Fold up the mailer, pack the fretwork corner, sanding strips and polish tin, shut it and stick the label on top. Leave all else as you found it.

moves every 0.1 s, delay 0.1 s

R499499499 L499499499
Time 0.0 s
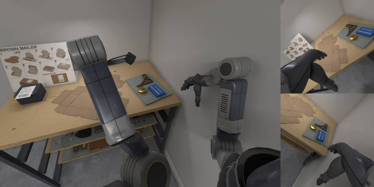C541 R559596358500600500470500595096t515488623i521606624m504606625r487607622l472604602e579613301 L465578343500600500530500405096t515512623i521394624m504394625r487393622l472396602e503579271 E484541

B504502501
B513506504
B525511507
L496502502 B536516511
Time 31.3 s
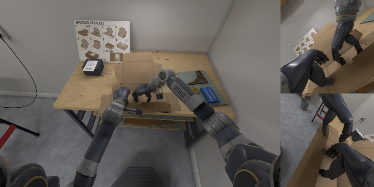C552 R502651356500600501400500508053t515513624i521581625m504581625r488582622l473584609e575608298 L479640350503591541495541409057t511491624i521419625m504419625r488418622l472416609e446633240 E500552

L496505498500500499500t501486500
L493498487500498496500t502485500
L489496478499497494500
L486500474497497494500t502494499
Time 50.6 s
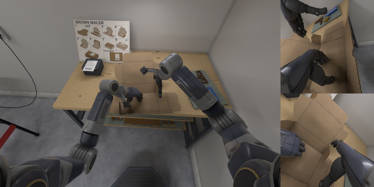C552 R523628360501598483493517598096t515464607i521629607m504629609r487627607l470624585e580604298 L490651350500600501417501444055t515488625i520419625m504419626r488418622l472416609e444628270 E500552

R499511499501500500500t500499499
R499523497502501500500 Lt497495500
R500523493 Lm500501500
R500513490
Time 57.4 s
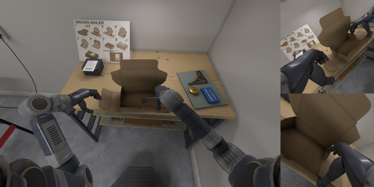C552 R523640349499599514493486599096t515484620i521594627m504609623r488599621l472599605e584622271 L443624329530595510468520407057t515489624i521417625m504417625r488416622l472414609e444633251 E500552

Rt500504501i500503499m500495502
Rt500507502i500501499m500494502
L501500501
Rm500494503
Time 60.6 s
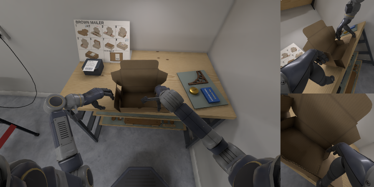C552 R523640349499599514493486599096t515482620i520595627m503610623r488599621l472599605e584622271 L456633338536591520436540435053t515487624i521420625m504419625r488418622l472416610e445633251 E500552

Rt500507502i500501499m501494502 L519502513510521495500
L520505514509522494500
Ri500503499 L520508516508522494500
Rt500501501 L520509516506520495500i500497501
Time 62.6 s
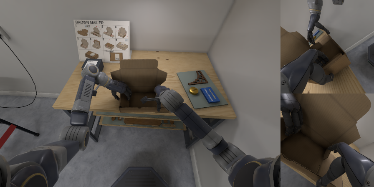C552 R523640349499599514493486599096t515484621i521607624m504611623r488610620l472606601e583622271 L472646354514599500401514502047t515482624i521420625m504421625r488422622l472419610e436618286 E500552

Rt501501500l500501499 L500500500
Rl500501499
Rl500501499 Li501501500
Rm500499500l500502499 Lm500501500
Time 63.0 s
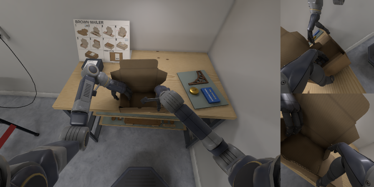C552 R523640349499599515493485599096t515485621i521607624m504609625r488610620l472605602e583622269 L472645353514599500401514501054t515487624i521418625m504418625r488419622l472417610e436618284 E500552

R500502499498500500500l500502499 L499501499500501501500
R500505500496500500500 L492505501500503508500
R500508500493500499500m500499500l499502499 L487508501501505514500i500502500
R501509499t499500500 L490506501501504510500
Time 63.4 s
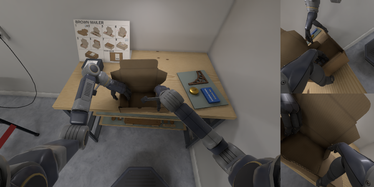C552 R523640349499599513493487599096t516485621i521607624m504610623r488610620l472607601e583622271 L470647354506600500400506504055t515487624i522417625m504418625r488419622l472417610e436618286 E500552

Rm500497501 L495503501m500502500
R500509500i500502499 Li500504499
Rm501496502
Rm501496503 Lt500496500i500501500m500501500r500503500l500502500
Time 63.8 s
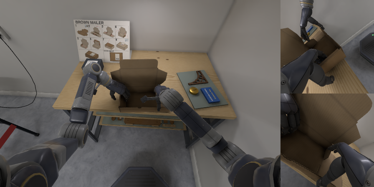C552 R523640349500599512493488599096t515485621i521606624m504611622r488610620l471608600e583622272 L468648354500600500400500507054t515487624i521418625m504419625r488419622l472417610e435617287 E500552

R500508499495500500500m501496503 Lt500495500m500499500r500505500l500504500
Ri500504498m500495503 Li500500501r500505500
Rm500495503 L500500500t500496500r500505500l500504500
R501509500 Lt500497500r500500499l500504500
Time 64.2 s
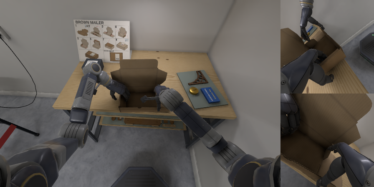C552 R523640349500599512493488599096t515485621i521606624m504611622r488610620l471608600e583622272 L468648354500600500400500507051t515483624i521416626m504418625r488422622l473421609e435617287 E500552

Rm500494504 Lt500497500i499500500l500504500
Lt500497500i500499500l500504500
Lt500497500l500504500
Rm500494503 Lt500497500r500500501l500504500
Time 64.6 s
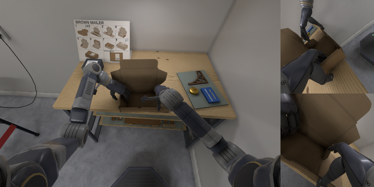C552 R523640349500599513493487599096t515485621i521605624m504610624r488610620l471608600e583622272 L468648354501600500400501507048t515479624i521415626m504417625r488422621l473426609e435617288 E500552

Lt500497500i500499500l500504500
Ll500505500
Lt500497500l500505500
Li500499500l500500499
Rm500494502 Lt500497500r500500499l500499500
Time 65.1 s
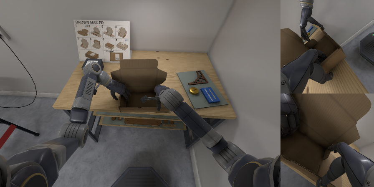C552 R523640350500599513493487599096t515485621i521605624m504610624r488610620l471608600e583622272 L468648354501600500400501507045t515475624i521414626m504417625r488421622l472431610e435617288 E500552

Ll500499500
Lt500498500i500499500
Lt500498500
Rt501500500 Lt500498500
Rm500493502 Lt500498500i500499500
Lt499498500
Lt499498500i500499500
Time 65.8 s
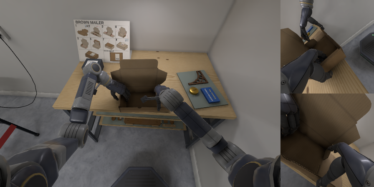C552 R523640349500599513493487599096t515485621i521605624m504610623r488610620l471608600e583622272 L468648354501600500400501507041t516470624i521413626m504417625r487421621l472429609e435617287 E500552

Rm500493503 Lt500498500i500499500
hold
Lt500498500i500499500
Lt500500499i500501500r500499500l500488500
Lt501490497i499506500m500504500
Lt502479492i499513500m500507499r500501500
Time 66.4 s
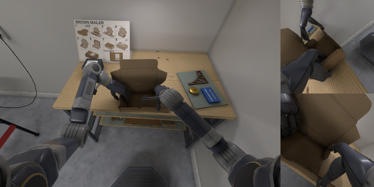C552 R523640349500599513493487599096t515485621i521605624m504610623r488610620l471608600e583622272 L468648354501600500400501507038t515467624i521412626m504417625r487420621l472422610e435617287 E500552

Rm500492503 Lt503472487i499517499m500510498r500503500l500499500
Lt503480490r500502500
Lt502480490i500514497m500509498r500504500
Lt501484493i500512497m500508499r500504500
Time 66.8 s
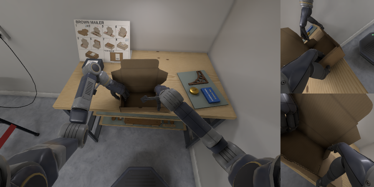C552 R523640349500599513493487599096t515485621i521605624m504610623r488610620l471608600e584622272 L468648354500600500400500507011t517451618i520424626m504426624r487422621l472418610e436617287 E500552

Lt501484493r500504500
Lt501483492i500511498m500506499r500504500
Lt501484492i500509498m500505499r500504499
Lt501483492i500510498r500504499
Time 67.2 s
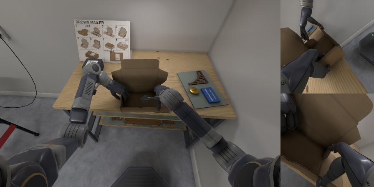C552 R523640349500599513493487599096t516485621i521606624m504611623r488610620l471608600e584622272 L467648354500600500400500507004t517449619i521429624m504430624r487428621l472419610e436617287 E500552

R501508498t500497499i500506497m501494502r500503498l501502498 Lt501483491m501506499r500503500
R501500498t500495497i500511494m501497500r500505497l500504497 Li500511498r500502500
R501489497m501497500l500504497 Lt501482490m500507498r500503500
R501479497m501498500 Li499512497m500508498
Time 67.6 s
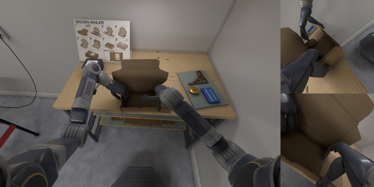C552 R523639348500599510493490599096t516481619i521610622m504609623r488614618l472609599e584621272 L468648354501600500400501507004t517448619i521428625m504430624r487431621l472419610e436617287 E500552

R499474496m500504498 L501498498500500501500i499513497
R485481487500497500500m499506497e499493514 L500499500r500503500
R470491477502494501500e494498509 L500501504500499500500t501483491m501509498
R464496473502493500500i501504497e489502506 L500502506500498500500
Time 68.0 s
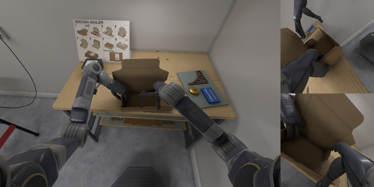C552 R519630344499600509490491599096t515480618i521613621m504613621r488615617l472611597e583618278 L468648354500600500400500507004t517447619i520428625m504430625r487432621l472419610e435616287 E500552

R463498473502493500500m500501500e485502507 L500502506500498500500
R461501476503494501500e483502507 L500501504t500482490i500514496m500509497r501503499
R458505480504495501500e480503508
R456509484506497501500e477503509
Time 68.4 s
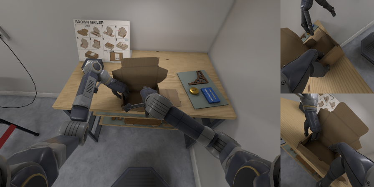C552 R502630333497599513481486597096t516480618i521613621m504615621r488615617l472611597e577619281 L468649357500600500400500505004t517448620i521428625m504430625r488432621l472419610e436615289 E500552

R455512487507498502500e476502509
R454514488507498502500
R456513489506498502500
R472508492504499501500
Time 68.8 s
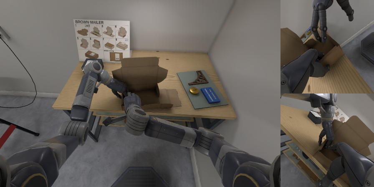C552 R482636328495597523478477595096t516480618i521613621m504615621r488615617l472611597e566620285 L468648357500600500400500505003t517448620i521428625m504430625r488432621l472419610e436615289 E500552

R491503497
R500500499
hold
R501500499 Lt499485492i500512497r500504499
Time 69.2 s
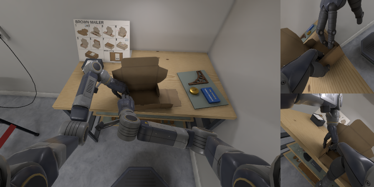C552 R478637327494597525478474594096t516480618i521613621m504615621r488615617l472611597e561620286 L468648357500600500400500505003t517448620i521428625m504430625r488432621l472419610e436615289 E500552

R503505500500498500500 Lt498492496i500508498m500506498r500503499l500499500
R506510500500496500500 Lt497497499i500505499m500505499r500502499
R506511499 Lt496500500i500504499m500504499
R504512499500498500500e509502493 Lt497501501i500502500r500501500l500499500
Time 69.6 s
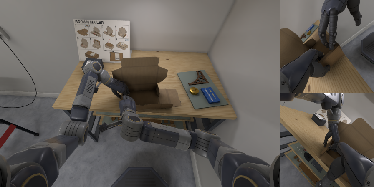C552 R479640327493597525475474593096t516480618i521613621m504615621r488615617l472611597e564621284 L468648357500600500400500505005t516449621i521428625m504431625r488433621l472418610e436615289 E500552

R502513499i500504497e507501495 Lm500503500r500499500
R501515499500500500500i500503497e504503495 Lt499499500i501501500m500502500l500499500
R501518500i499501498e502503494 Ll500499500
R502519501i499498499 Lt501499500i500501500r500499501
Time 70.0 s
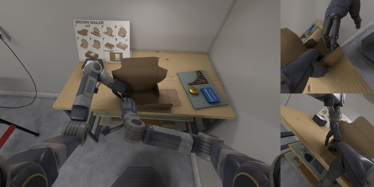C552 R479644327491596528473471592096t516480618i522621617m504615621r488615617l472611597e567622282 L468649357500600500400500505007t514451622i521428625m504431625r488432621l472416610e436615289 E500552

R503516501i499494501 Ll500499500
Ri498490503 Li500501500
R503508500i496483507 Lr500501500l500499500
R503506500i495481509
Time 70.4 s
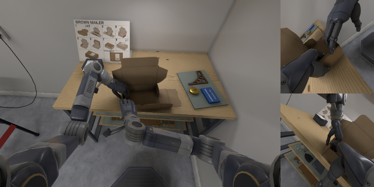C552 R479647327491595528473470592096t516480618i525628610m504615621r488615617l472611597e568623279 L468649357500600500400500505007t515451622i521427625m504431625r488431622l472415610e436615289 E500552

R503496500i495478510 Ll500499500
R503484499i494476511 Lr500501500
R502476498i495479509 Lt501499500
R501473498i497486506e492491517 Ll501499500
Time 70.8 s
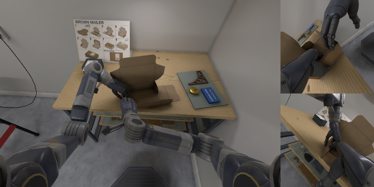C552 R480642327492596526473472592096t516480618i520610619m504615621r488615617l472611597e567622280 L468649357500600500400500505007t515451622i521427625m504431625r488432622l472414610e436615288 E500552

R500480498i500500502 Lr500501500
Ri502509498 Lt500498499
Ri502510497 Ll500499500
Ri502507497 Lr500501500
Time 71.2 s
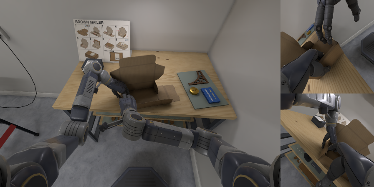C552 R480635326492597525474474593096t515480618i520609621m504615621r488615617l472611597e565620285 L468649357500600500400500505008t516452623i521427625m504432625r488433622l473413610e436615288 E500552

Ri501503499 Lt499498499l500499500
Lm500501500l500498499
hold
R501499498 L501498498
hold
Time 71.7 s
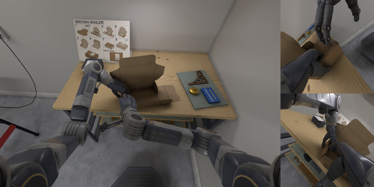C552 R480635326493597525474474593096t516480618i521613620m504615621r488615617l472611597e565620285 L468649357500600500400500505008t515452623i521427625m504432625r488434622l473413610e436615288 E500552

L500499498
R501500499
hold
R504503500500497500500
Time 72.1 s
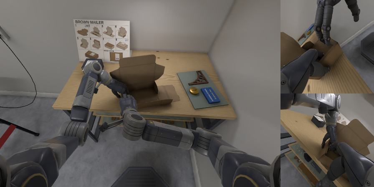C552 R480635326493597525474474593096t516480618i521613620m504615621r488615617l472611597e565620285 L468649356500600500400500505008t515452623i521427625m504432625r488434622l473413610e436615288 E500552

R512509502500490500500
R514513501500488500500
R509513499500493501500
R502514499
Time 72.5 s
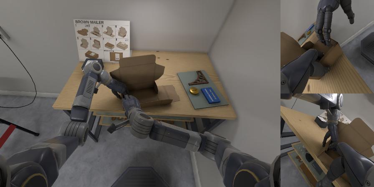C552 R484639327490597524464474589096t516480618i521613620m504615621r488615617l472611597e573621280 L468649356500600500400500505008t515452623i521427625m504432625r488434622l473413610e436615288 E500552

R500515499
R500515499
R501518499499500499500
R501518500i501493503
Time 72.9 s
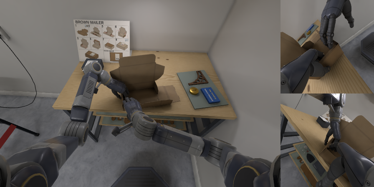C552 R484644327488596525462472588096t516480618i521620617m504615621r488615617l472611597e575623276 L468649356500600500400500505008t514452623i521427625m504432625r488434622l473413610e436615288 E500552

Ri501489506 Lt501499500i499500500
R501511501i501484508 Lt501499500i500499500
R500510500i501481509
R500504500i501478510e497497511 Lt501500500
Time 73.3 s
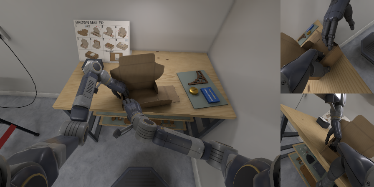C552 R484646328486595528462469587096t516480618i521625613m504615621r488615617l472611597e576624274 L468649357500600500400500505009t515453623i521427625m504432625r488434622l473413610e435615289 E500552

R501492499i501476510e495495516 L500500500
R500481498i501475510e493493518
R499473498i501487504
R500475497i500503499
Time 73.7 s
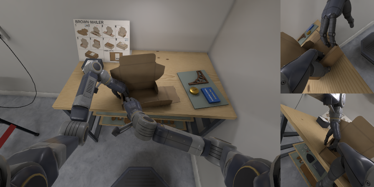C552 R484642327488596525462472588096t516480618i521603623m504615621r488615617l472611597e575622277 L468649356500600500400500505010t516454623i521427625m504432625r488434622l473413610e436615288 E500552

R500486497i499511497
Ri499511496
Ri500507497
hold
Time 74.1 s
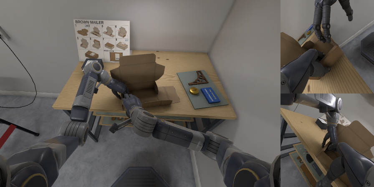C552 R484635326489597524462474589096t515480618i521610621m504615621r488615617l472611597e573621281 L468649356500600500400500505010t516454623i521427625m504432625r488434622l473413610e436615288 E500552

R509500502500501500500t500506504i500494504m500492504r500493504l500489507
R528498506499504501500t500511506i500491506m500488505r500488505l500485509
R542497510498507502500t500511505i500489505m500488503r500488504e526500480
R546497512498508502500t500512503i500487502m500489501r500490501l500491504e528498480
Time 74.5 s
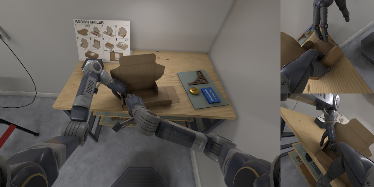C552 R489635328489597523464474590096t515485622i521608623m504607624r488608620l472600605e577621278 L468649356500600500400500505010t516454623i521427625m504432625r488434622l473413610e436615288 E500552

R546498512499508502500t500510501i500488500m500488500r500488500l500488502e527497480
R546499512499508501500t499506500i500491499m500487500r500488500l500491502e525496479
R544500512498507501500t499508499i500490499m500488500r500488500l500495500e523494480
R543504512498507501500t500512500i500489500m500489500r500489500l500498500e521493480
